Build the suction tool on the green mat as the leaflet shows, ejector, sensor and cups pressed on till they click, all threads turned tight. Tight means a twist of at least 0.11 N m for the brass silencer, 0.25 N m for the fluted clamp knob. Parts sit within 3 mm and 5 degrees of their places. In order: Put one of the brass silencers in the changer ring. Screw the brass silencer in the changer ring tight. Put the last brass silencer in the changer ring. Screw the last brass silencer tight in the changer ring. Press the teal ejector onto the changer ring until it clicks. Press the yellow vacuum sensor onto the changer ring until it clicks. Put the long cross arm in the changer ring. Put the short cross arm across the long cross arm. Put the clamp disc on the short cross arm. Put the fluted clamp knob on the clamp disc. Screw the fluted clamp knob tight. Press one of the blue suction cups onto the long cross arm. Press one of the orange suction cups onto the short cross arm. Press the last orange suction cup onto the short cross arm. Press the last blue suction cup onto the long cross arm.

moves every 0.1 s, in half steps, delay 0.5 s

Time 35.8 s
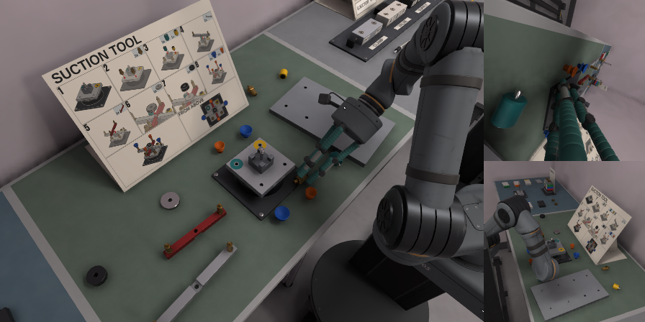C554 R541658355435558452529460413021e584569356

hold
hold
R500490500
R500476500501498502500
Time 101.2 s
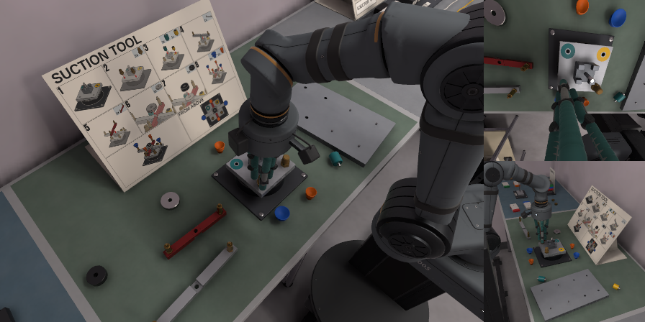C554 R514644343500600500474500597021e561548315

R500500500500386500500
R500498500500386500500
R500500500500420500500
R501500502500466500500
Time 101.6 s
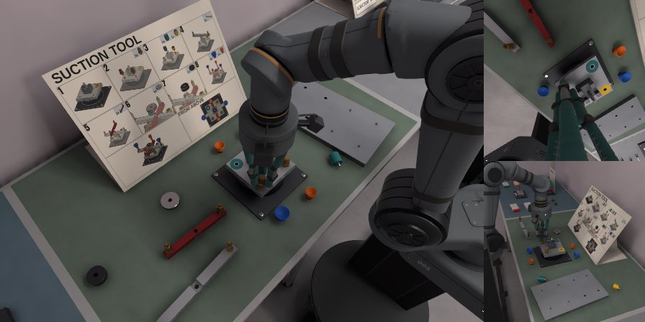C554 R514644343500600500410500543021e562548318

R500500500
hold
R500500500500500500488
hold
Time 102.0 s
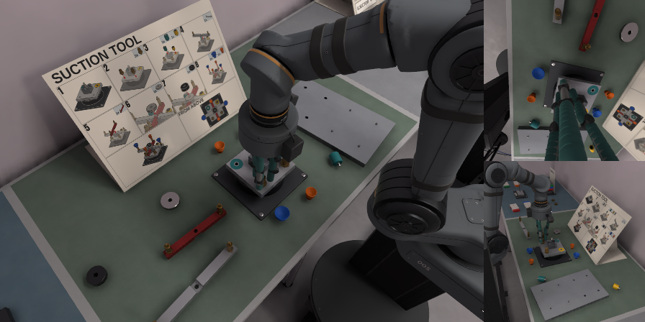C554 R514644343500600500405500469022e564548322

hold
hold
hold
R499500498498502501493
hold
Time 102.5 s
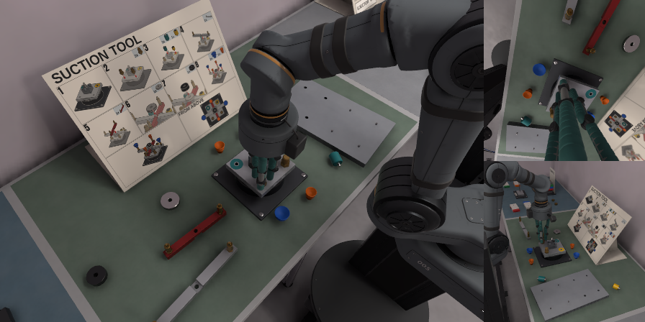C554 R514644343500600501406500466017e564548322

R499500498500534500500
R499500498500580500500
R499500498500606500504
R499500498500612500500
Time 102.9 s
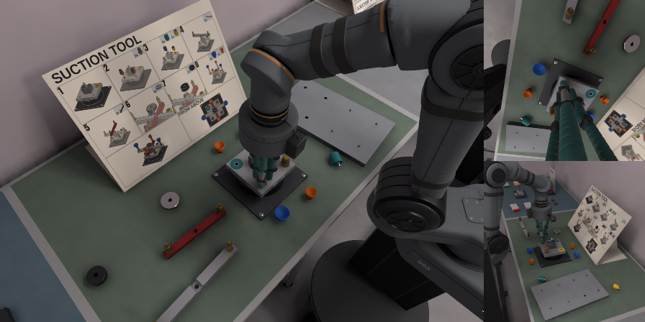C554 R514644343500600500406500466016e564548322

R499500498500614500500
R499500498499614498500
R499500498499614498500
R499500498500612500500
